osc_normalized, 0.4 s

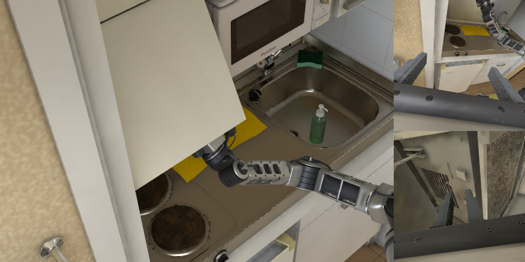R 620 -328 1358, 66 -33 68, 49 -49 -72, 22. L 436 330 1296, 34 -88 -34, -93 -37 3, 110. Camera 433 651 2306, 10 -69 -71, -99 -10 -5

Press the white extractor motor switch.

[0.139, -0.109, 0.250, 0.053, 0.090, 0.018, 0.60, 0.000, 0.000, 0.000, 0.000, 0.000, 0.000, -1.00]
